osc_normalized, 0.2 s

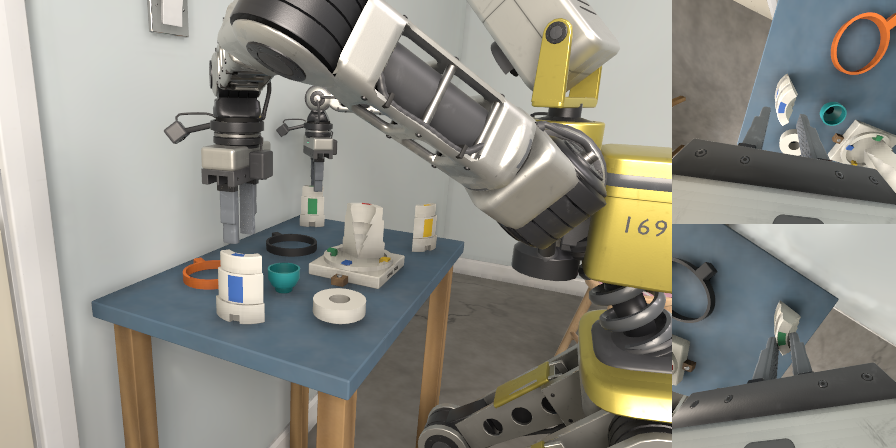R 566 -307 101, 0 1 -100, 65 -76 0, 18. L 434 205 137, 0 -1 -100, 13 -99 0, 38. Base. Camera 45 754 333, 39 -88 -27, -91 -41 4

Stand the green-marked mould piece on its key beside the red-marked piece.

[-0.012, 0.035, 0.075, -0.001, -0.001, 0.027, 1.00, 0.000, 0.000, 0.000, 0.000, 0.000, 0.000, 0.31, 0.000, 0.000, 0.000]
